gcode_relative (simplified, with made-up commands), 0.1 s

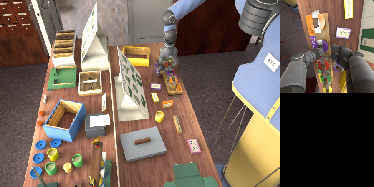R 149 -700 919, -3 0 -100, 90 -44 -2, 22, tips 0 -23 178, 15 21 178, -15 22 178. Base. Camera 838 366 1956, -29 -64 -72, -91 41 0

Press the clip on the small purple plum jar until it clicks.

G91 G1 X-0.5 Y0.3 Z1.0 A0.0 B0.0 C0.0 S25.4
